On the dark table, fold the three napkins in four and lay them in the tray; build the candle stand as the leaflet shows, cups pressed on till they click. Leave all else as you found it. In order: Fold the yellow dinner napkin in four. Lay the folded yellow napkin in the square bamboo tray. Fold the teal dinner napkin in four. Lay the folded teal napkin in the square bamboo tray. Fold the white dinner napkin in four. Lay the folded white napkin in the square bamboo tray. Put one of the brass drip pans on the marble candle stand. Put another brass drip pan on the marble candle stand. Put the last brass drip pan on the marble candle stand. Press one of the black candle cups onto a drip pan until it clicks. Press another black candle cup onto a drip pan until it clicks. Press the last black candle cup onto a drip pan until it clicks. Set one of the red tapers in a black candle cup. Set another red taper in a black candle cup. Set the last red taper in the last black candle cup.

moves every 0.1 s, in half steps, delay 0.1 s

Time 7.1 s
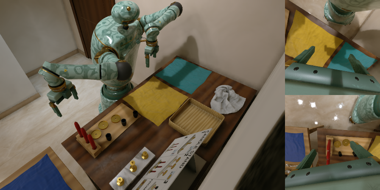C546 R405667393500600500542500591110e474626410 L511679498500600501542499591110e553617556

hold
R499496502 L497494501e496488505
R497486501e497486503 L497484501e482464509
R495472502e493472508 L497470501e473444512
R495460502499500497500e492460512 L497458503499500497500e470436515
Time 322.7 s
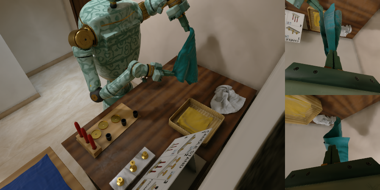C546 R541661446593532520479501598002e431687431 L552604454551582473562487577002e560576529

R496496498499500501500 L500500503503504500500
R494490497494498505500 L503500506504512502500
R492482491490492512500 L507500507506520503500
R492476488487490515500 L508502509507528505500
R489474485485488519500 L509504510510534505500
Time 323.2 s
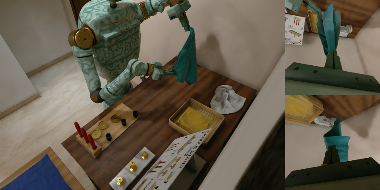C546 R539659445591537520477504597002e433684427 L553604455548583471569485571002e562578531

R489472485483486520500 L509506513510536505500
R487472482483486520500 L509506513510536505500e522540510
R485474484482488519500 L511506512511534506500
R485474484482488519500 L511508512511534506500
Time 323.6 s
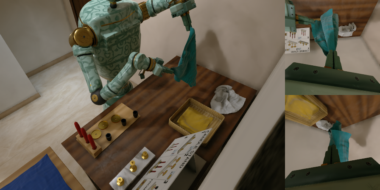C546 R537654441582552523467511594002e439673414 L555605457536587466585484549002e568586534

R485474484483488520500 L509508513510536505500
R485476484483486520500 L508510515510536505500
R485478481483486520500e518442470 L509510516510536505500
R484480482485488519500 L511510515511536503500
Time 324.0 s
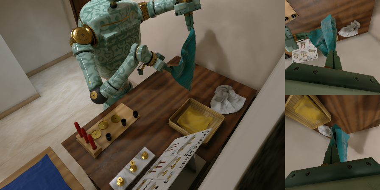C546 R534649437571567522457517588002e443659404 L557607460523591465596485524002e571593536

R484480482482488519500 L511512515511536503500
R482482481483488520500 L509516516510534502500
R481480479485490522500 L511522517510534499500
R481482479485490522500 L512528516511536498500e506514513
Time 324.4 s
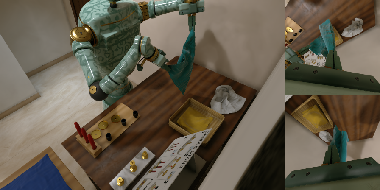C546 R530645433558579518446521582002e446646398 L560610463512594468599486496002e573598538

R481484479486490523500 L512534516512536495500e506512519
R481484479486492523500 L512542516510536496500e508522517
R481482479486492523500 L511548517510536496500e509538513
R481486479486490523500 L513552518510536496500e508534515
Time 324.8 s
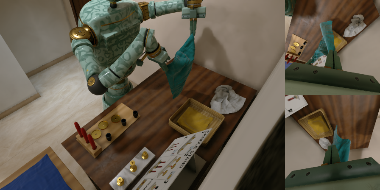C546 R526641428543590512438519576002e449632395 L563618467506596473594485468002e574602542

R481486476486490523500 L513556518511534498500e506530516
R480486478486492523500 L512556519511534498500
R481488479486494521500 L511554517509532498500
R485490484489494515500 L508542512506524497500
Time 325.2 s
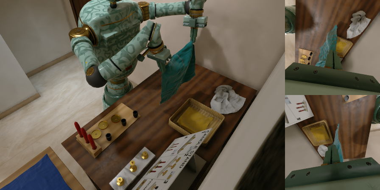C546 R522638422525597505430515570002e450620394 L566630470502598480581487443002e576610544

R489494491495496510500 L504526507504516499500
R493496495498498504500 L501510504
hold
hold
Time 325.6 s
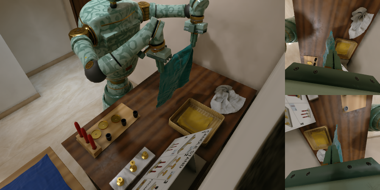C546 R520637420517598501427512567002e450615394 L567636472500599483573489433002e576615545

hold
hold
hold
hold
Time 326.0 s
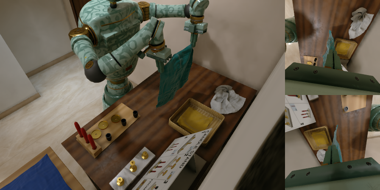C546 R520637420517598501427512567002e450615394 L567636472500599483573489433002e576615546

hold
hold
hold
hold
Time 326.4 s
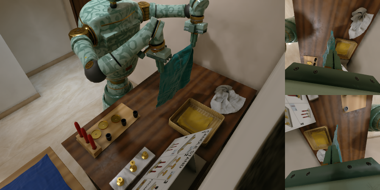C546 R520637420517598501427512567002e450615394 L567636472500599483574489433002e576615545

hold
hold
hold
hold
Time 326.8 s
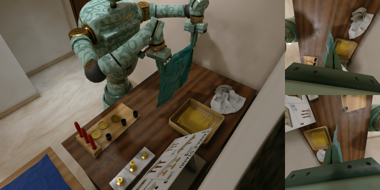C546 R520637420517598501427512567002e450615394 L567636472500599483574489433002e576615545

hold
hold
hold
hold
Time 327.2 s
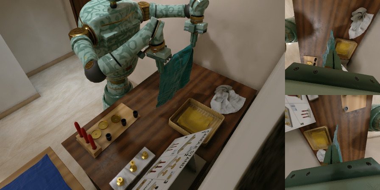C546 R520637420517598501427512567002e450615394 L567636472500599483574489433002e576615545

hold
hold
hold
hold
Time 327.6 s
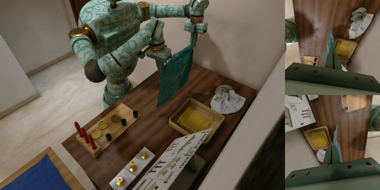C546 R520637420517598501427512567002e450615394 L567636472500599483574489433002e576615545

hold
hold
hold
hold
hold
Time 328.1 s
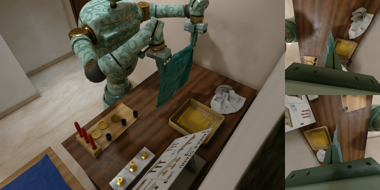C546 R520637420517598501427512567002e450615394 L567636472500599483574489433002e576615545

hold
hold
hold
hold
R505506493499500501500 L507506496501500499500
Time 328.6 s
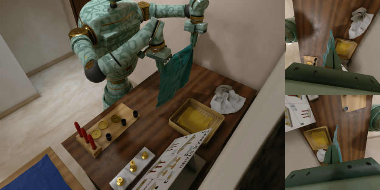C546 R520637420517598501427512567002e450615394 L567636472500599483574489433002e576615545

R509514486 L515514492504500496500
R512524484499500501500 L517526492507500493500e499498493
R509534486497500503500 L514536495507500493500
R496544498500500503500e500536500 L501544504504500496500
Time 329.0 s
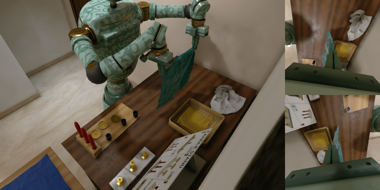C546 R522641417516599500427512567002e451617395 L570641471503599487573489433002e576615544

R484548512503500503500e492540497 L485548513504500502500
R473542524505500506500e485530495 L473542524507500505500
R466532531507500507500e485516495 L466534531507500507500
R462530535508500509500e483514494 L463530534507500507500
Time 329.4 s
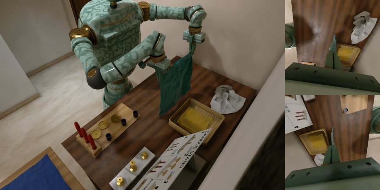C546 R519651420513599502427508568002e450624394 L567650474502600491573492433002e576620546

R462532535508498509500e485516495 L462532535508500509500
R465534532508498509500 L463536531509500510500
R466538531508500509500 L467538530508500509500
R469540528508500509500 L469540528508500509500
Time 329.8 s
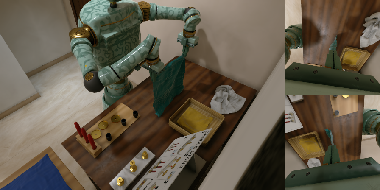C546 R511658427507599508426500568002e446628393 L559658481496600497574501432002e576623550

R469542528508500509500 L469540528508500509500
R470540527508500509500 L469542528508500509500
R469540528508500509500 L469542528508500509500
R469540528507500507500e488534505 L469540528507502507500
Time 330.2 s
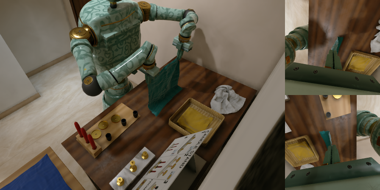C546 R504668433500599513427491567002e443633393 L552667487489599503574510433002e576627554

R470540527507500507500 L469540528507500507500
R470540527507500507500 L470540527505500506500
R469540528507500507500 L470540527505500506500
R470540527505500506500 L470540527505500506500
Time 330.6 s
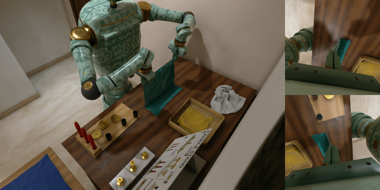C546 R498677439495598518428484567002e440640394 L546676493485599507573516433002e575633558

R470540527505500506500 L469540528507500507500
R470538527505500506500 L470538527507500507500
R473536524505500506500 L473536524505500506500e491530514
R479528519504500504500 L479528519504500504500
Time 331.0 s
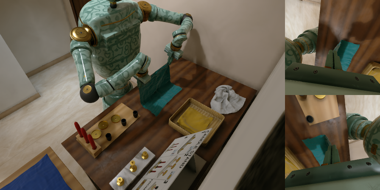C546 R491685445491597522428478566002e437647395 L539685499480597512572523434002e574638561

R487516512503500503500 L487518512
R493506507
hold
R500500500
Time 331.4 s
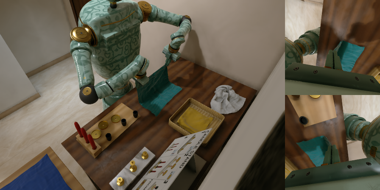C546 R489689447489597524429476566002e435650396 L537688501478597513571525435002e573641563

L499500501
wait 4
R499500499
R502504496501500501500 L503504497501500501500
R507510493e503512506 L507510496503500503500
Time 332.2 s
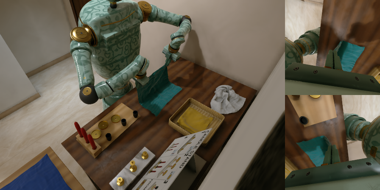C546 R489689447489597524429476566002e435650396 L537688501478597513571525435002e572641563

R513520488504500504500e505518512 L513522491504500504500
R519528482505500506500 L516530485504500504500
R524534478505500506500 L518534484504500504500
R524536478504500504500 L521536484504500504500
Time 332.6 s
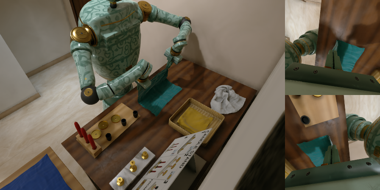C546 R492693444486595526430472565002e436653398 L539693499475596515571529435002e572644561

R524536478504500504500 L521538484505500506500
R522536477505500506500 L519536482505500506500
R524536478507500507500 L519536482507500507500
R522534480505500506500 L519536482507500507500
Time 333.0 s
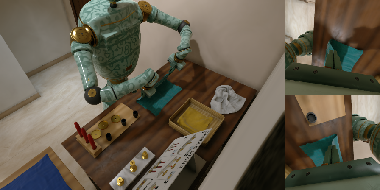C546 R497701439481593530431466564002e439657401 L544701495471594519569535437002e570648556

R522536480505500506500 L519536482505500506500
R524536478505500506500 L519536482505500506500
R524536478505500506500 L519536482505500506500
R524536478505500506500e529516525 L519536482505500506500
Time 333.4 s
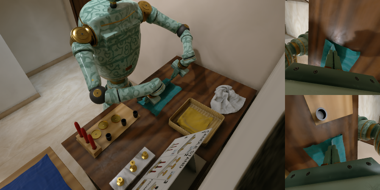C546 R502709435476591535433459562002e444659404 L548709491466591524567542438002e569652550

R524536478504500504500 L519536482504500504500
R524536478504500504500 L521534481504500504500
R524532478504500504500 L521532481504500504500
R522528480503500503500 L519530482504500502500
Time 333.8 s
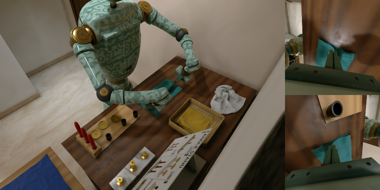C546 R508717430472588539435453560002e451662410 L553717487461588528565547440002e566656543

R518522484501500501500 L515522487503500500500
R510514491 L509514492501500501500
R504504496500500500500 L504506496
hold
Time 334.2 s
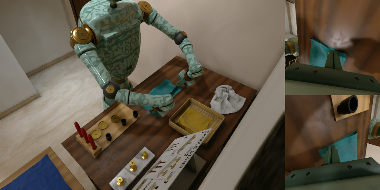C546 R512722426470587540436451559002e457662415 L556722484460586530564550441002e563658536

hold
hold
hold
R496500501 L498498504
R493498501500500500512 L498496507500500500512
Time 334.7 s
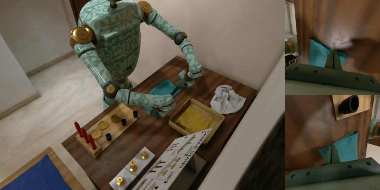C546 R512722426471587540436451559002e458662415 L556723484460587530564550441002e563658536

R493496501 L497494506
R497494500500500500509 L499494501500500500515
R500492500 L500494500
R501490499500500500503 L503492500
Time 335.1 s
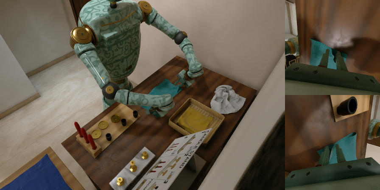C546 R511721426471587540436451559022e456662414 L556722484460587530564550441022e564657537

R498484491499500499500 L507484502499500499500
R495474483499498496504 L515474505499498496507
R495462477498492491500 L522462510498492491500
R498454477496486487500 L522456512496488490500
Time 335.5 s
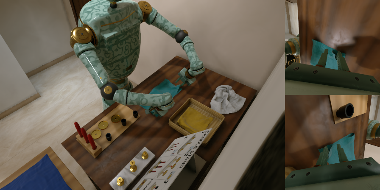C546 R511717423472588539434453558029e455660412 L559718485461588529566548442029e565655538

R501452483496480484500 L518456514496482487500e517480539
R502456487496476484505 L509462513496476484504
R503462492497474481500 L502468514498472483500
R503466492497474481500 L498472515499472484500
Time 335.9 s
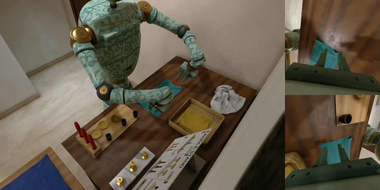C546 R511707420477592532421463548034e452657407 L562709488468592520579538452033e569651547

R503470494497474481500 L492476518499474484500
R503474494497474481504 L489480521498474483504
R502482496498474483500 L482486525496474484500
R503488497496476484500 L478490526498476486500
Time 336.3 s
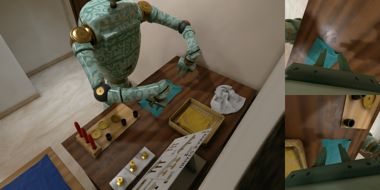C546 R512701418484595526408476531038e448656404 L560704492476596513591527469037e571647556

R501494499498484489500e491514505 L481494520499482490500
R500498500499490493500 L487498515500490494500
L491500508500496497500
hold
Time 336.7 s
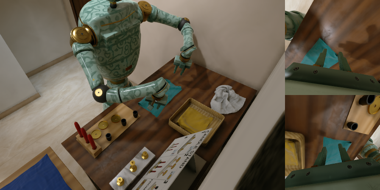C546 R512700418489597523404484521038e447658405 L557703496482598510596520479037e571645563

hold
hold
R500500500499494499500 L497500503500496500500
R501500499499490496500 L493500504500490497500
R504500499497482494500 L483498505497482494500
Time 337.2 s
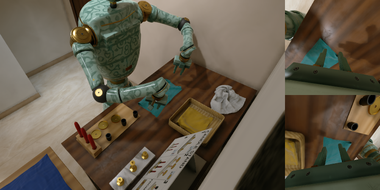C546 R512701418489597523403484519038e447658405 L556703496482598509596520480037e571645563

R508500500496474493500 L476498503496474493500
R514500503495470491500 L473500503496470493500
R517502506495470491500 L469500499496468493500
R518502511495470491500 L466498496496468493500
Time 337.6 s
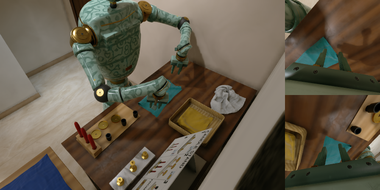C546 R515701418490598519401489502038e448659407 L552703497485599504599515497037e571645566

R519502515495468491500 L464498493496468493500
R522502518493468490500 L464500490496468493500
R523504522493470490500 L464500487496468493500
R524504524495470491500e518518529 L463500483496468493500
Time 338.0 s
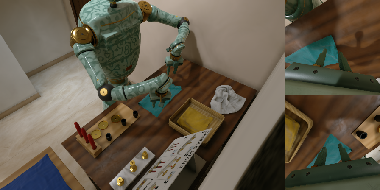C546 R519701421492599512402495479038e452661410 L544703495491600499597510521037e570646566

R526504525495468491500 L463500480496470493500
R527506527495468491500 L461498478498470491500
R528506528495470491500 L461498478498468491500
R531508534496472493500 L457504471497470494500e493520447
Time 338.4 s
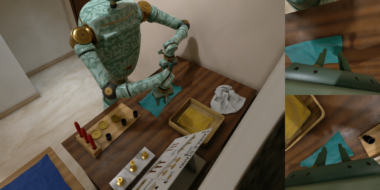C546 R525703426496600507410500456038e456665417 L536703491497600495590505543037e570648559

R533512543496472496500 L451510464499472496500e487526436
R539520554496474496500 L444518456500474497500
R542524561496474496500 L441524453500474497500
R541530560496474496500 L445530455500472497500
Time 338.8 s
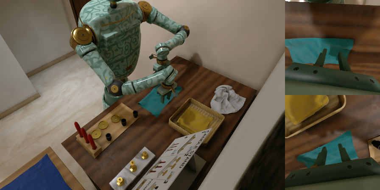C546 R533705436499600504421501438038e463667425 L526706484502600494579502562037e568653545

R538534557496476496500 L452534457497474497500
R529542544497482497500 L463542466499482499500
R520546531499490499500 L473546476499490499500
R512540519 L484538485
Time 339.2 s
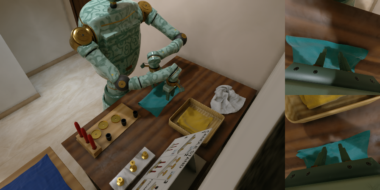C546 R541713447500600501434501425038e469667435 L515714475505600495567500575037e561659531

R505528512 L492528494
R501514504 L496514498500500500500
L497504500
hold
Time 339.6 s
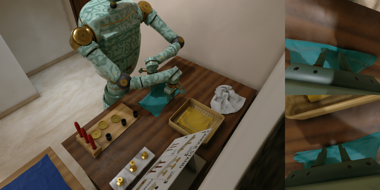C546 R543720450500600501435501424038e470668438 L513720472506600495565500576037e558663530

hold
hold
hold
R499510499504500504500 L503504500
R499522496508500509500 L504508502
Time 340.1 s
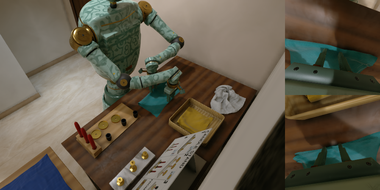C546 R543720450501600501434501424038e470668438 L513720472506600495565500576037e558663530

R500522497 L503510500
R499518499 L500508500
R499510501 L499506501
R499506501 L499506501
